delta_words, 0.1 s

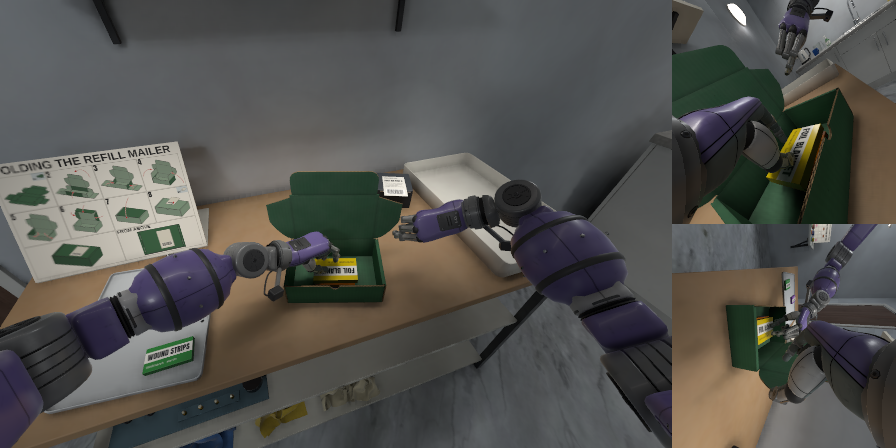R 170 426 456, -34 64 69, -90 0 -44, 31, tips 15 15 125, 15 79 125, 6 43 74, -10 41 66. L -18 517 424, 36 89 26, -73 45 -52, 8, tips 16 -32 124, 15 -67 125, 7 -43 75, -10 -40 66. Base. Head 0 42. Camera 579, 0 67 74, 100 0 0

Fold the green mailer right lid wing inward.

R left 6 down 1 away 21 tipnear 1 ccw 5 tipright 1 open 1t500500500i500500500m500500500r500500500 L down 9 near 2 tipaway 0 open 25t498525502i500500500m500500499r500500500 B500500500
